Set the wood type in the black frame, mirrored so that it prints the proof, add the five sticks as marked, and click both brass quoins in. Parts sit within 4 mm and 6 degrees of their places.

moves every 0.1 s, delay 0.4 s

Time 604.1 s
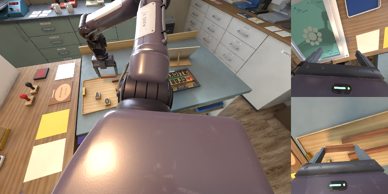C553 R447623385499600500600501506095e507520355 L387598223500600500509500600110e428514161 E415553

R559499521500528499500
R561499515501529499500
R561499507501529500500
R560499493500528500500
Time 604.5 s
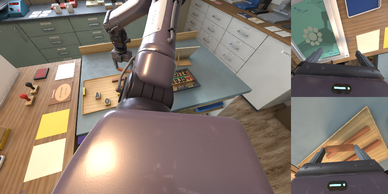C553 R471623398500600500593500464095e518516352 L387599223500600500509500600110e427514161 E415553

R557499479500526500500
R553498469500523500500
R549499463500520499500
R539501467500516499500
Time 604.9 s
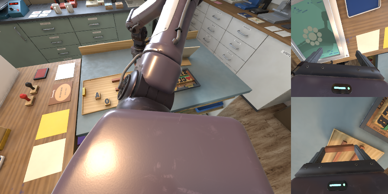C553 R497623403500600500569500427095e529513347 L387599223500600500509500600110e427514161 E415553

R530503474499513500500
R525505479499510500500e500488487
R518507485500507500500e486483496
R509509492e486490504
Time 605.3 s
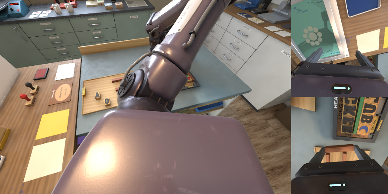C553 R519623390500600501540501409095e543509335 L387599223500600500509500600110e427514162 E415553

R502507497500501500500e493498506
hold
hold
hold
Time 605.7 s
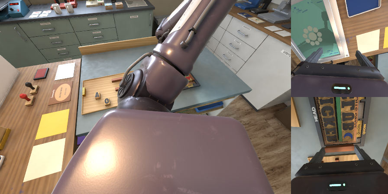C553 R528626382500600500528500404095e545504328 L387598223500600500509500600110e427514162 E415553

R501501498
R501505498
R501508499
R502509500
